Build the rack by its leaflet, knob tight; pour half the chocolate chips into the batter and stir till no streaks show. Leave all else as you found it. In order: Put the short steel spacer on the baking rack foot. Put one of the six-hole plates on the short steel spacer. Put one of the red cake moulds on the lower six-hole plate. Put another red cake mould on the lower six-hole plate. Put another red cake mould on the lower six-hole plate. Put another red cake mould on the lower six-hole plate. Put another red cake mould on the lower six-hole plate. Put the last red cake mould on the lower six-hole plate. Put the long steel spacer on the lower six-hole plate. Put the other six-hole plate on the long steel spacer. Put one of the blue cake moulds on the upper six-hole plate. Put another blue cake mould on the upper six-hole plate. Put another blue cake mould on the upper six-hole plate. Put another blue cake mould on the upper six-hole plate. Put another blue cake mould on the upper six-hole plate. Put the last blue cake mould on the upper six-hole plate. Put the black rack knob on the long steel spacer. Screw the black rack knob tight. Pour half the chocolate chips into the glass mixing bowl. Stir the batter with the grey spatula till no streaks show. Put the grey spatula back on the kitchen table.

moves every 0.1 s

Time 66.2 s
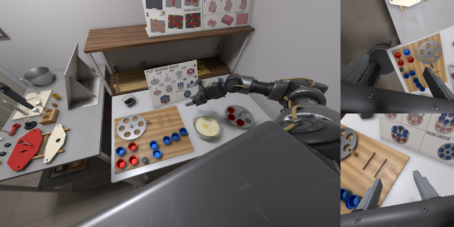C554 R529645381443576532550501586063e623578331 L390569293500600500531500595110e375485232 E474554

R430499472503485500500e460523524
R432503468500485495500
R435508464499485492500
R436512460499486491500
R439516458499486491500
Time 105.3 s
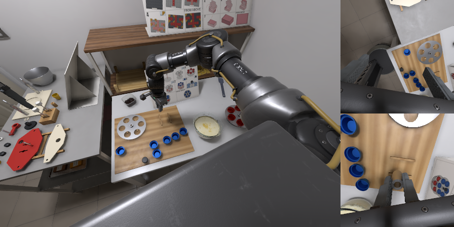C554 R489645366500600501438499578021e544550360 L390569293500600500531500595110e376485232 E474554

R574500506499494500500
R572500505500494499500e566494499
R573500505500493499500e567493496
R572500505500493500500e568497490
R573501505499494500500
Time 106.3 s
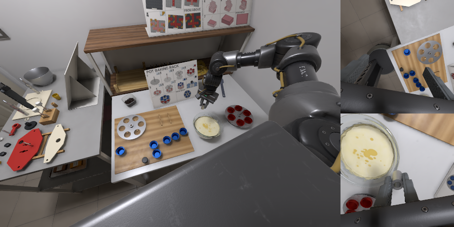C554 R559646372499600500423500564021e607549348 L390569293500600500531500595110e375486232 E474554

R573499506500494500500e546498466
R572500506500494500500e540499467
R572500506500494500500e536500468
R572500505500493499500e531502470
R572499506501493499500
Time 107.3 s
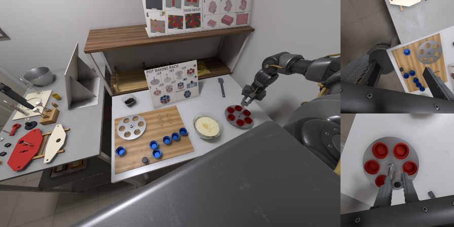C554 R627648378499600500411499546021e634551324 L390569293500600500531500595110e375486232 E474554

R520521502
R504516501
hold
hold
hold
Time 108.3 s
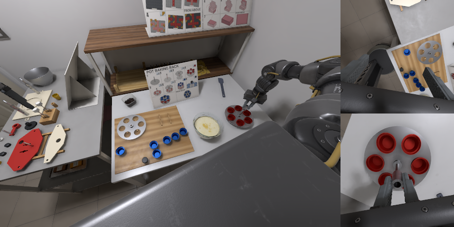C554 R633657378500600500410500544021e632554327 L390569293500600500531500595110e375486232 E474554

R500519500
R500523500
R500526500
R500527500
R500522500
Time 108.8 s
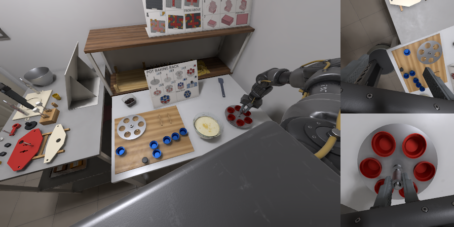C554 R633668378500600499410500544021e628558331 L390569293500600500531500595110e375486232 E474554

R500516500
R500508500
hold
hold
hold
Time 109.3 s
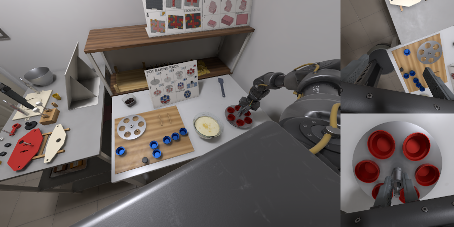C554 R633673379500600500410500544021e627561332 L390569293500600500531500595110e375486233 E474554

R500500500500500500521
hold
hold
R500500499
R500498499
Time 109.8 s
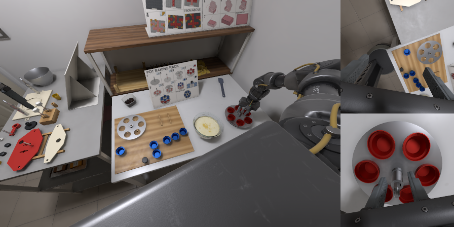C554 R633673378500600500410500544042e627561332 L390569293500600500531500595110e375486232 E474554

R500488500
R499476500
R490462498500502501500
R477455493499505502500
R457464488498509502500
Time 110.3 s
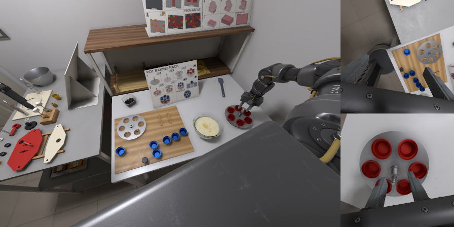C554 R627658377499600500412499548042e632555327 L390569293500600500531500595110e375486232 E474554

R440478484497512502500
R430488481496514503500
R428490481496515504500
R428490480497515504500
R429489481497515503500
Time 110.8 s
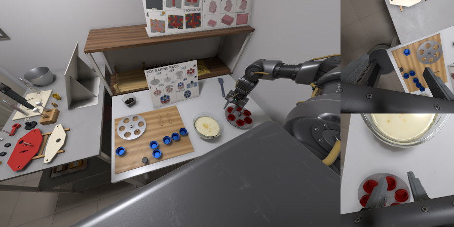C554 R595652368494600496426498567042e632553327 L390569293500600500531500595110e375486232 E474554

R429490481497515503500e482497521
R427491481496515504500e477497525
R426492482496515504500e472498528
R427494484496515504500
R427497485497515504500
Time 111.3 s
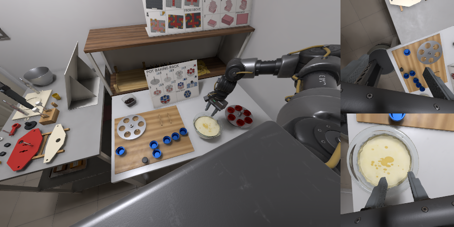C554 R560647360487599494445498584042e621552339 L391569293500600500531500595110e376485232 E474554

R427499486497515504500
R427501488497515504500
R427502490497515504500e449508529
R426505492498515504500e445509527
R426507494499515504500e445512523
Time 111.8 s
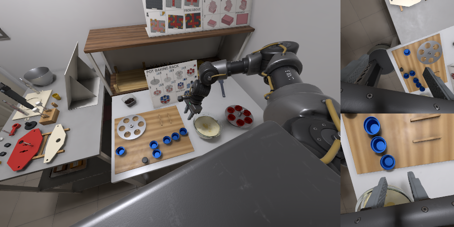C554 R525649354480598494468499595042e597556353 L390569293500600500531500595110e375485232 E474554

R427510496500515505500e442514519
R427511497500514505500e441516515
R429514499500514505500
R428516500500514505500
R429518502500514504500
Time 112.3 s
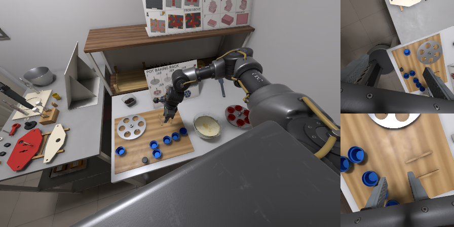C554 R490655353472596499492499600042e569564360 L390569293500600500531500595110e376485232 E474554

R429519503500514504500
R430520504501515504500e439521493
R430520505501515505500e440519489
R430520505501514505500
R431520505501514504500
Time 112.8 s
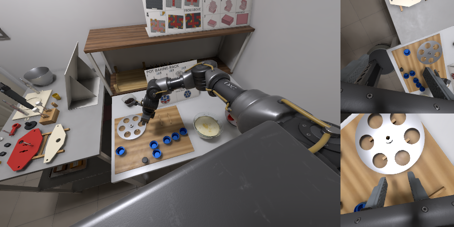C554 R455665355466594506516499599042e539575356 L390569293500600500531500595110e376486232 E474554

R433520504501514504500
R438518504501513504500
R454518504501510503500
R471516503501506502500
R489511503
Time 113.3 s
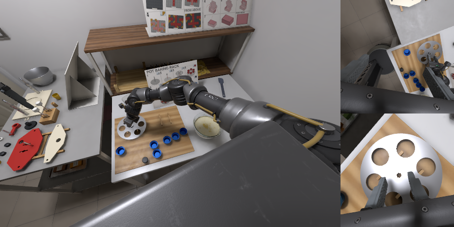C554 R432674356463592512532500595042e515584343 L391569293500600500531500595110e376486233 E474554

hold
hold
hold
hold
hold
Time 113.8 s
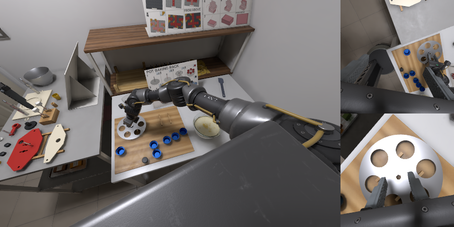C554 R432674356463592513532500595042e514585342 L391569293500600500531500595110e376486232 E474554

R500509501
R500517501
R500522501
R500519502
R501513501
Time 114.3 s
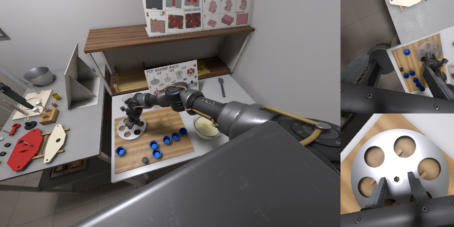C554 R432682357463592513532500595042e512589339 L391569293500600500531500595110e376486232 E474554

hold
R500500500
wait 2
R500500500500500500460
R500500500500500500460
R500500500500500500460
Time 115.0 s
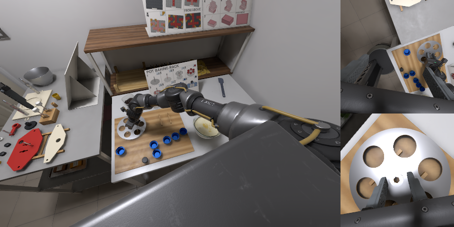C554 R432683357463592513532500595032e512590338 L391569293500600500531500595110e376486232 E474554

R501499500500500500460
hold
hold
R500493500e499492504
R500481500e503486509
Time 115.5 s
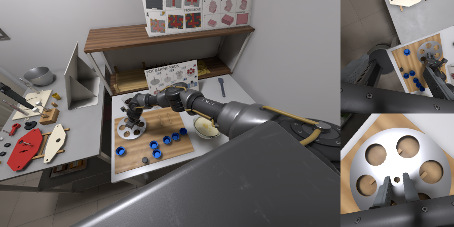C554 R432682356463592513532500595023e512589338 L391569293500600500531500595110e376486232 E474554

R510469502500502500500e518481520
R530464503499505500500e539482530
R552466506500508500500e557483535
R565470507500509500500e568485532
R572474508500510500500e570487526
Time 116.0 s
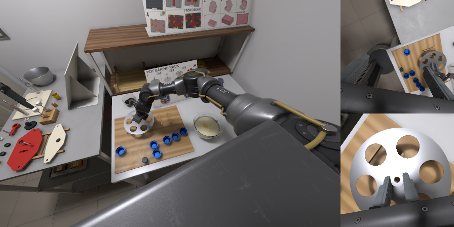C554 R451666359465592517542499591023e531581351 L390569293500600500531500595110e375486232 E474554

R573477508499510500500e569487520
R573477508499511500500e569485515
R572477507499511500500e567485509
R572478507500511500500e566484504
R574479508500511500500e568484499
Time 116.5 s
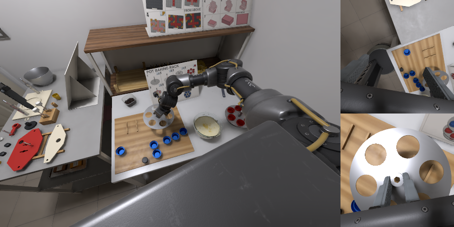C554 R486656363468592523558500582023e564574358 L391569293500600500531500595110e375486232 E474554

R574480508500511500500e567483494
R575482508500511500500e569481489
R575485508500511500500
R575487508500511500500
R576489508500511500500
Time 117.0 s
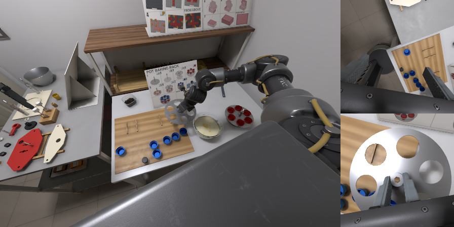C554 R522648367472592528572500570023e597566352 L390569293500600500531500595110e375486232 E474554

R576491507500511500500
R576494507500511499500
R575497507500511499500
R575499508500512500500
R576502507500512500500
